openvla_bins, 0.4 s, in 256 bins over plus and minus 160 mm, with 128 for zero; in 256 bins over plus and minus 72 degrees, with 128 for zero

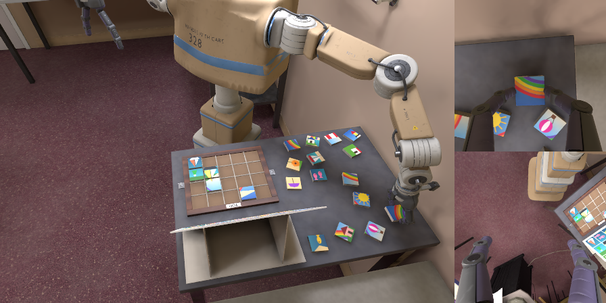R -378 -347 875, 1 66 75, 82 43 -39, 126, tips 0 -74 146, 0 74 147. L 541 191 910, 26 62 74, 13 74 -66, 45, tips 0 31 146, 0 -31 146. Base. Camera 860, -1 -66 -75

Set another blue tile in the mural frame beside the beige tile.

128 128 128 128 128 128 255 128 128 128 128 128 128 45 115 128 128 94 89 62 128 128 128 128 128 128 128 128 128
